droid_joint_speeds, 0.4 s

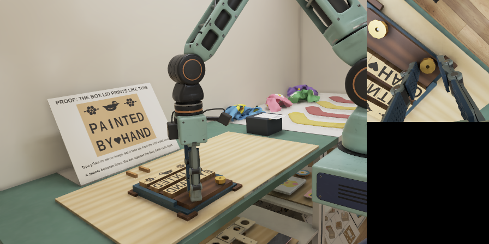R joints 0 30 45 123 -33 40 -166, 344 250 61, 1 1 -100, -81 59 0, 36. Torso joints 294. Base. Camera -134 728 379, 70 -68 -22, -71 -70 -8

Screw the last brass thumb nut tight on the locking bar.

[0.00, 0.00, 0.00, 0.01, 0.00, 0.00, -0.01, 0.84, 0.000, 0.000, 0.000, 0.000]
